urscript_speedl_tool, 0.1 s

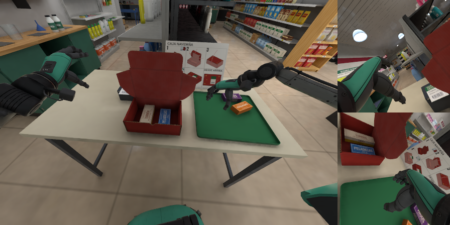R 240 345 412, -1 100 1, -66 -1 75, 76, tips 15 2 124, 21 92 126, 4 92 125, -13 93 122, -27 91 108. L -318 205 420, 6 58 81, -4 81 -58, 96, tips 15 12 123, 21 -106 124, 4 -106 125, -12 -107 122, -28 -104 102. Base. Camera 1266, 2 71 70, 100 -3 0

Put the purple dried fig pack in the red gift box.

speedl(in_tool([-0.212, 0.028, 0.023, -0.01, 0.03, 0.60]), a=5) # right
rq_move(53) # right
set_thumb([0.000, 0.000, 0.000]) # right
set_index([0.000, 0.000, 0.000]) # right
set_middle([0.000, 0.000, 0.000]) # right
set_ring([0.000, 0.000, 0.000]) # right
set_little([0.000, 0.000, 0.000]) # right
speedl(in_tool([0.000, 0.000, 0.000, 0.00, 0.00, 0.00]), a=5) # left
rq_move(0) # left
set_thumb([0.000, 0.000, 0.000]) # left
set_index([0.000, 0.000, 0.000]) # left
set_middle([0.000, 0.000, 0.000]) # left
set_ring([0.000, 0.000, 0.000]) # left
set_little([0.000, 0.000, 0.000]) # left
set_base([0.000, 0.000, 0.00])
